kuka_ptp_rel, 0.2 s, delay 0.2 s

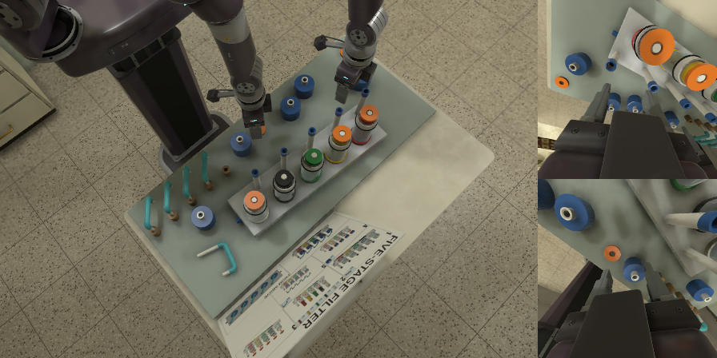R joints -43 58 29 86 -3 7 -9, 330 59 970, 0 0 -100, 81 -58 1, 58. L joints 14 53 23 90 2 15 -2, 442 279 1025, 0 -1 -100, 24 -97 1, 58. Torso joints 976. Base. Camera 716 -197 1854, -27 19 -95, 67 74 -4

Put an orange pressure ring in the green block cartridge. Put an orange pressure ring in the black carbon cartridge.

R: PTP_REL {A1 -1.55, A2 5.02, A3 -0.45, A4 -4.59, A5 -1.56, A6 0.15, A7 1.74}
L: PTP_REL {A1 7.19, A2 2.20, A3 1.44, A4 -0.61, A5 -1.06, A6 -3.04, A7 1.21}
